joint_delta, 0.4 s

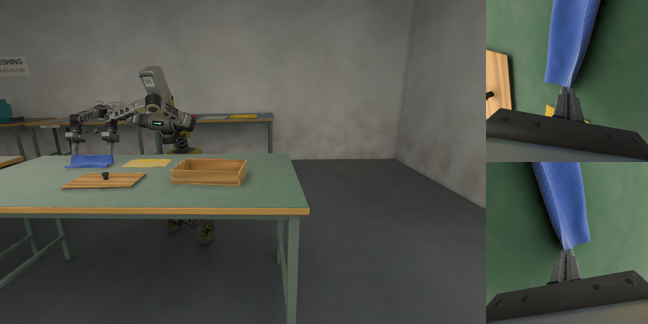R joints 112 39 -113 79 -75 66 -80, 584 -211 867, 30 15 -94, 84 42 34, 2. L joints 122 1 -117 85 -74 74 12, 483 -10 866, 30 16 -94, -84 -42 -34, 2. Torso joints 243. Base. Camera 1342 1469 1230, -81 -51 -28, -53 85 -3

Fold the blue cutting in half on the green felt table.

R494571473608460481539498 L477478499556493468578499 B500500500
